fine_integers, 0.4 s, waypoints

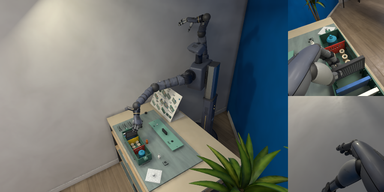R 222 9 825, 68 7 -73, 59 54 60, 96, tips 15 -12 123, 21 106 124, 4 106 125, -13 107 122, -28 104 102. L 239 890 140, 15 40 -90, 89 -44 -5, 4, tips 15 -38 124, 23 -57 125, 7 -56 126, -10 -43 56, -22 -42 51. Base. Camera -627 1666 1219, 56 -63 -53, -78 -62 -10
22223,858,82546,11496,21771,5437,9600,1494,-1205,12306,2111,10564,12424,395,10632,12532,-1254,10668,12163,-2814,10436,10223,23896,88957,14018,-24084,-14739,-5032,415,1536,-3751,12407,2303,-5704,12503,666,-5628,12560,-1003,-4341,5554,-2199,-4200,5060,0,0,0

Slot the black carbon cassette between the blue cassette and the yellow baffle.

22190,854,82553,11495,21768,5439,9600,1492,-1200,12307,2113,10562,12425,393,10631,12533,-1256,10666,12164,-2815,10434,10224,24066,89365,12778,-24442,-14920,-4367,0,1671,-6450,11209,2144,-4493,12009,482,-4174,11764,-1016,-4369,5540,-2161,-4199,5055,-1,0,2
